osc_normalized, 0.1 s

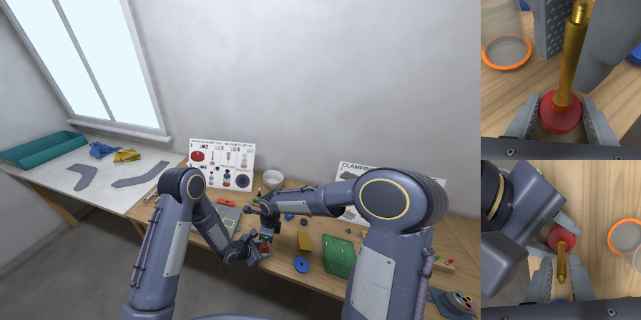R 410 -73 108, 0 0 -100, 97 -22 0, 19. L 411 -73 17, 38 -67 -64, -87 -49 0, 48. Base. Camera 61 6 748, 81 6 -58, 7 -100 0

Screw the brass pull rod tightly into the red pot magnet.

[-0.001, 0.004, 0.003, -0.001, 0.001, 0.345, 0.65, 0.000, 0.000, 0.000, 0.000, 0.000, 0.000, 0.31, 0.000, 0.000, 0.000]
